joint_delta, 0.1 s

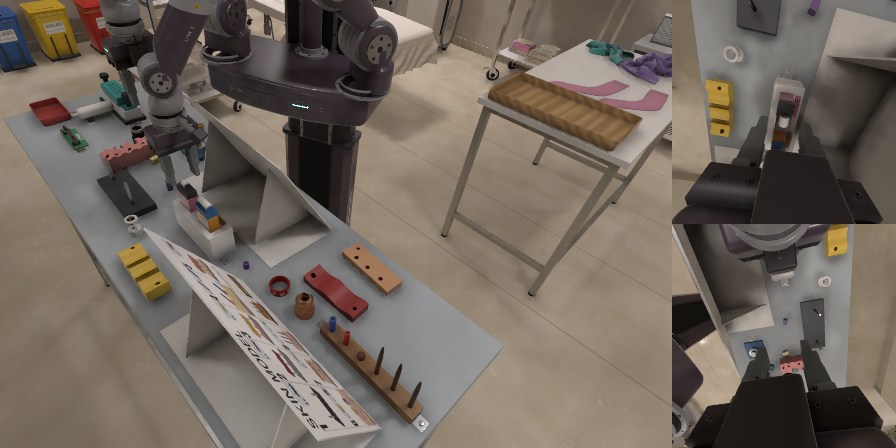R joints 10 -7 25 125 1 38 -76, 312 -229 1174, -1 2 -100, 91 -42 -1, 46. L joints -42 39 17 89 0 35 -72, 387 -106 1051, 1 0 -100, -91 42 -1, 46. Torso joints 869. Base. Camera 934 456 1611, -68 -24 -69, -38 92 6

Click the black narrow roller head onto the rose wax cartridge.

L500469485508500541500500
